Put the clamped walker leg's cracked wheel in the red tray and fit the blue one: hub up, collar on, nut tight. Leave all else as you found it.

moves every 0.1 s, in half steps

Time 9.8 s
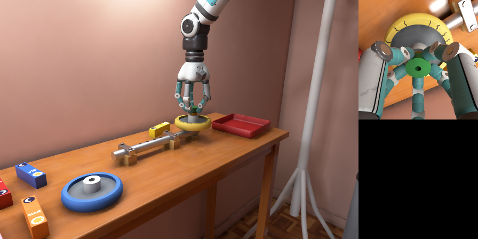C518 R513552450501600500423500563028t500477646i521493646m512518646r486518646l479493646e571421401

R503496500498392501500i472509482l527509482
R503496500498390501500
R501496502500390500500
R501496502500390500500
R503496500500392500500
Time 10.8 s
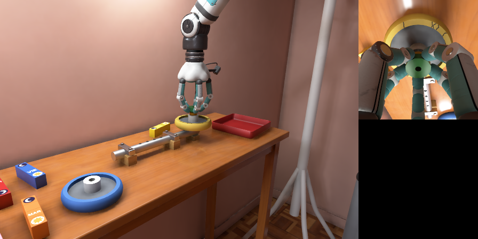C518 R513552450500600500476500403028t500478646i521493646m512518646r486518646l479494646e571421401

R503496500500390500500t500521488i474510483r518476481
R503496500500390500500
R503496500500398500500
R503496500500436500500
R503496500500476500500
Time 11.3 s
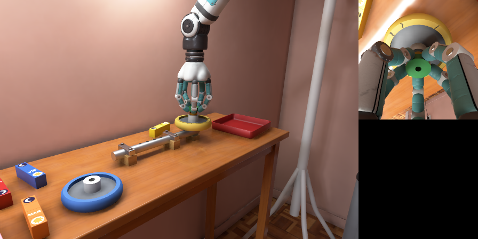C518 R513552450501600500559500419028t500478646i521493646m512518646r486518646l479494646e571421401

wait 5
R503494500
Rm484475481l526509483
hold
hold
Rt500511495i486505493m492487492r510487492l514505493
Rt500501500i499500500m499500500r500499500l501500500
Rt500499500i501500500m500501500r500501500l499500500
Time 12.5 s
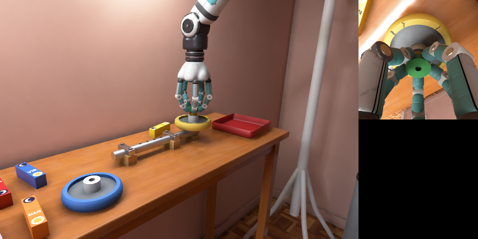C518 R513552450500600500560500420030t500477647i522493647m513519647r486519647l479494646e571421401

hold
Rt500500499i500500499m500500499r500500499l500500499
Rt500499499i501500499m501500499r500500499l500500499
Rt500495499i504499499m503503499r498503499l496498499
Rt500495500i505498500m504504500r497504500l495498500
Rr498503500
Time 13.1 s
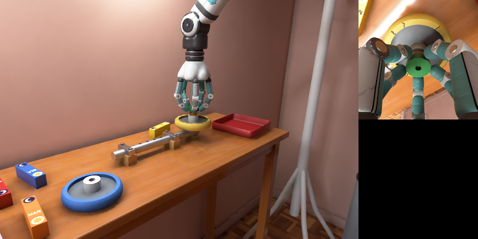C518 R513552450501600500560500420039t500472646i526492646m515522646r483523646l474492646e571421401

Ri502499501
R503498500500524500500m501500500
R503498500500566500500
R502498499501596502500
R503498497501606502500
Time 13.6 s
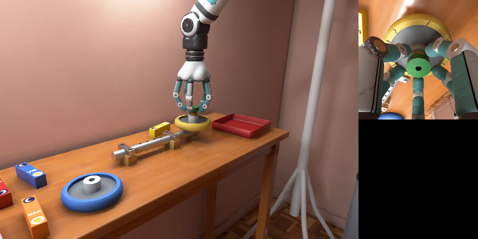C518 R513552450500600500523500403043t500471646i528491647m517524646r482524647l472491646e571421401

R503498497500606500500
R503498500500608500500
R503498500500608500500
R503498500500608500500
R503498500500606500500
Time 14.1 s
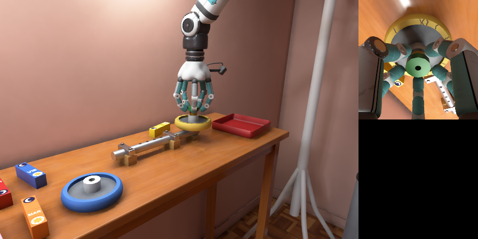C518 R513552450500600500431500428043t500471646i528491647m517524646r482524647l472491646e571421401

R502498499500606500500
R502496499500608500500
R503498500501608502500
R503498500501606502500
R503498500500606500500
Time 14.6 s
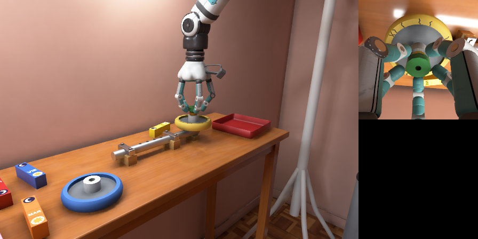C518 R513552450500600500402500518043t500471646i528491647m518524646r482524647l472491646e571421401

R503496500500608500500
R503498500500608500500
R502498499500608500500
R502498499501608502500
R503498500501606502500
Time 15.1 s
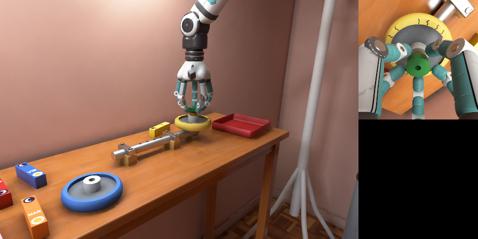C518 R513552450501600500453500588043t500471646i528491647m518524646r482524647l472491646e571421401

R503496500498606501500
R503498500498608501500
R503498500500608500500
R504498499500606500500
R502498499500606500500
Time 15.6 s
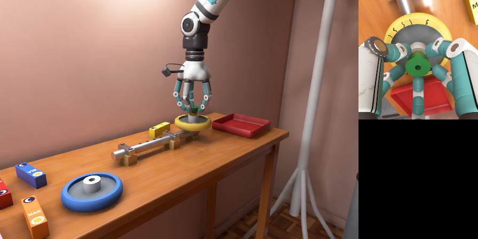C518 R513552450500600500548500588043t500471646i528491647m518524646r482524647l472491646e571421401

R503498500500608500500
R503498500500608500500
R503496500501608502500
R502496499503606500500
R502498499500606500500
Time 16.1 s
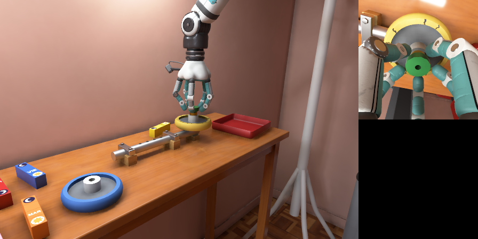C518 R513551450500600500600500498043t500471646i528491647m518524646r482524647l472491646e571420401

R503498500500598500500
R503498500500560500500
hold
R503498500500502500500
R503498500
Rt500501500i498501500m499499500r501498500l501500500
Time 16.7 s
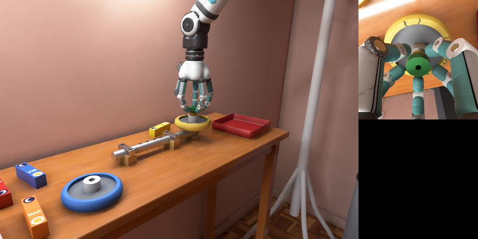C518 R513551450500600500589500454043t500471646i528491647m518524646r482524647l472491646e571421401

Rt500504500i495502500m497496500r503496500l504501500
hold
Rt500504500i495501500m497496500r503496500l504501500
Rt500504500i495501500m497496500r503496500l504501500
Rt500504500i495502500m497496500r503496500l504501500
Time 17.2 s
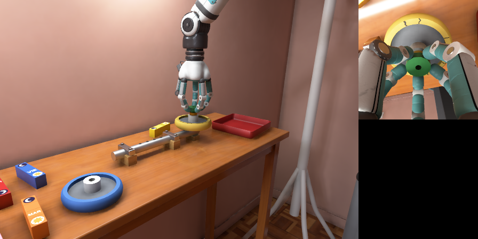C518 R513551450500600500589500454032t500476646i523493647m515520647r486520647l476492647e571421401

Rt500502500i500500499m500500499r502498500l499500500
Rt500504498i491503496m495493496r505493496l508502497
Rt500509495i484505491m490487492r509487492l515505492
Rt500511494i482506490m489485491r510486490l517505491
R503498500500490500500t500508496i485504493m491489494r508489493l513504494
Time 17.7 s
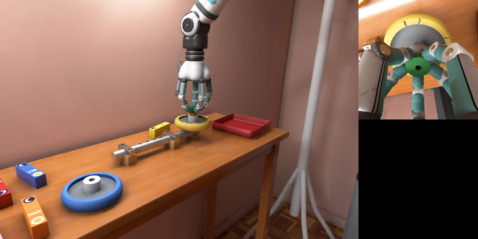C518 R513552450500600500589500455028t500478646i521493646m514518646r487518646l478492646e571421401

R503496500500452500500i486504493m491489493
R502496499500414500500
R502498499500396500500t500509496i485504493r509489493l514506493
R502496499500392500500t500511494i482504490m490486491r511487491l516507491
R503496500498392501500t500512494i480505489m489484490r512485490l518507490
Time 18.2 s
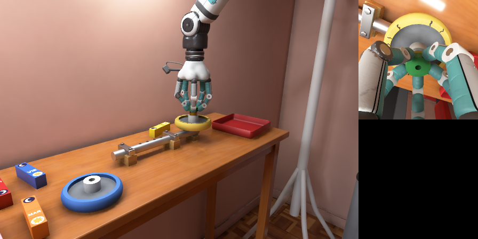C518 R513552450501600500594499534028t500478646i521494646m513518646r487518646l478493646e571421401

R503496500498392501500
R503496500500392500500
R502496499500394500500l518507490
R502496499500394500500
R503496500500392500500
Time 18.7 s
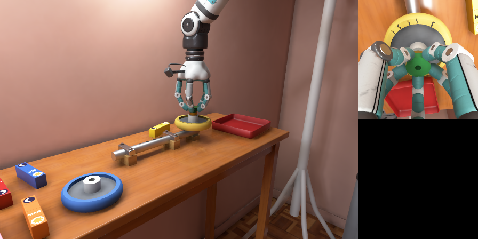C518 R513551450500600500523500597028t500478646i521494646m513518646r487518646l478493646e571421401

R503496500500392500500
R503496500500392500500
R503496500500392500500
R503496500500392500500
R503496500500392500500
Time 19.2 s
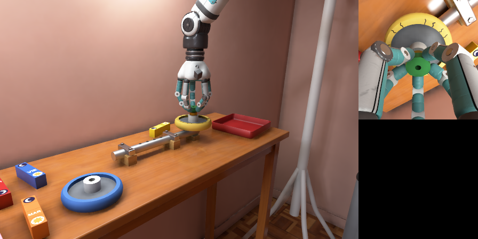C518 R513551450500600500431500572028t500478646i521494646m513518646r487518646l478493646e571420401

R503496500500394500500
R503496500500394500500i480504490m488485490r513486490l518508490
R503496500500392500500
R503496500500392500500
R503496500500392500500
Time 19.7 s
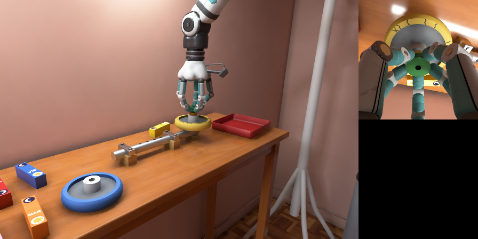C518 R513551450500600500402500481028t500478646i521493647m514518646r487518646l478493646e572420401

R503496500500392500500
R503496500500392500500
R502496499500392500500
R502496499500392500500
R503496500500394500500
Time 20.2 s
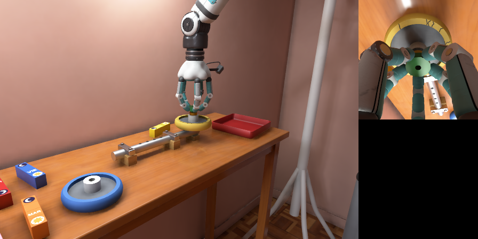C518 R513551450500600500462500407028t500478646i521493647m514518646r487518646l478493646e571421401

R503496500500394500500
R503496500501392502500
R502496499501392502500
R502496499500394500500
R503496500500424500500
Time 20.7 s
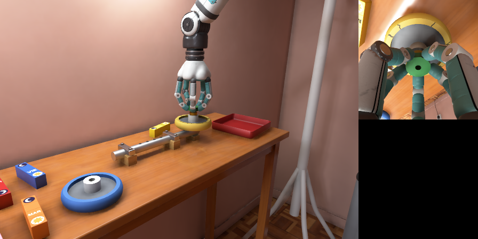C518 R513551450500600500548500412028t500478646i521493647m514518646r487518646l478493646e571421401

R503496500500466500500
Rt500509495i484503491m490489492r510488492l515505492
Rt500508496i486502493m491491494r509490493l513505493
Rt500507497i487502494m492492495r508491494l512504494
Rt500503499i494501498m496496498r504496498l505502498
Rt500501500i500501500m500499500r500499500l500501500
Rt500500499i501500500m500500499r500501500l499500500
Rt500499499m500500499r500500499
Rm500500499r500500499l500500499
Rt500498500i501499500m501501500r499501500l499499500
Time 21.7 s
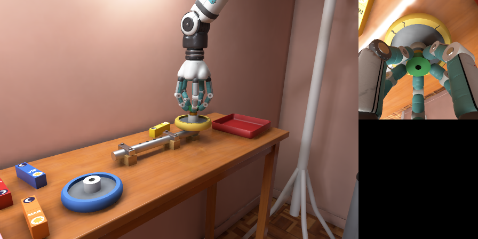C518 R513551450501600500560500420033t500476646i523493647m515520646r486520647l476492646e571420401

Rt500496500i504498499m502504499r498503499l496499499
Rt500497500m502503500r498503500l496499500
Rt500498500i504499500m502503500r498503500l498499500
Rt500499501
R502498499500532500500t500498500
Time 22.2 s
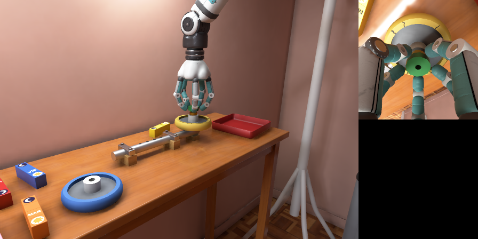C518 R513551450501600500560500420040t500472646i527491647m517523646r483523646l472491646e571420401

R502498499500574500500t500499500
R503498500500600500500t500499500
R503498500501606502500l499500500
R503498500501608502500
R502498499500608500500
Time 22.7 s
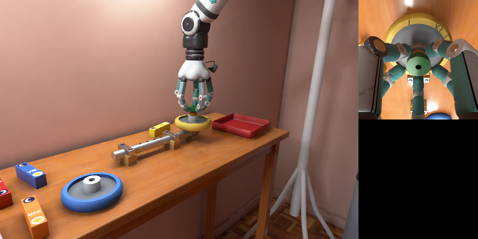C518 R513551450500600500470500405042t500471646i528491647m518523646r483523646l472491646e571420401

R503498500500606500500
R503498500500606500500
R503498500500608500500
R503498500500608500500
R503498497500608500500
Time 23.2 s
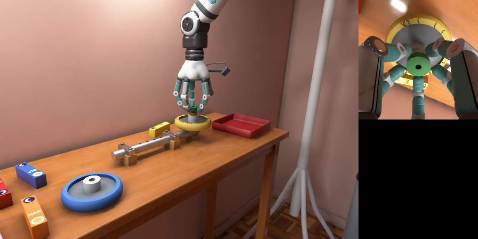C518 R513551450501600500404501473042t500471646i528491647m518523646r483523646l472491646e571421401

R502498499501606502500
R503498500501606502500
R503498500500608500500
R503498500498608501500
R503498500500606500500
